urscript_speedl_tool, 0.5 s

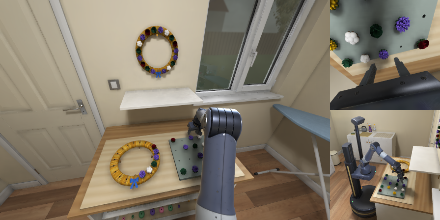R 212 572 644, -8 94 33, -97 -1 -22, 54. Base. Head -10 30. Camera 691, 0 50 87, 100 0 0

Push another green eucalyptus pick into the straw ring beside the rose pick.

speedl(in_tool([-0.012, -0.229, 0.012, -0.02, 0.00, -0.05]), a=5)
rq_move(131)
set_base([0.000, 0.000, 0.000])
set_head([0.00, 0.00])
